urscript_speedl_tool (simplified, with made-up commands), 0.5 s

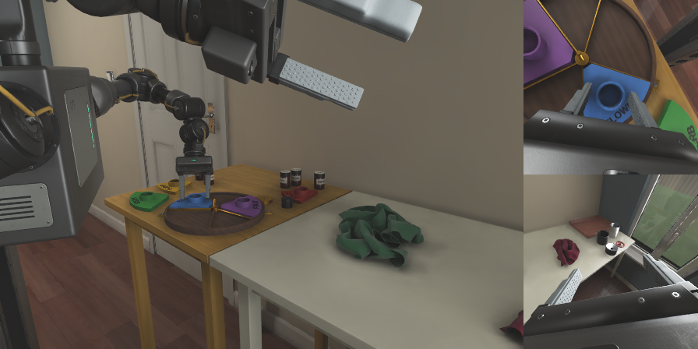R 78 -1 285, 91 38 -17, 1 -43 -90, 110. L -213 374 1069, 4 87 -50, -100 0 -8, 65. Camera 1237, -1 28 96, 100 2 0

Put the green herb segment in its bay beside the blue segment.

right: speedl(in_tool([0.000, 0.000, 0.000, 0.00, 0.00, 0.00]), a=5)
right: rq_move(0)
left: speedl(in_tool([0.029, 0.000, -0.103, 0.00, 0.00, 0.00]), a=5)
left: rq_move(103)
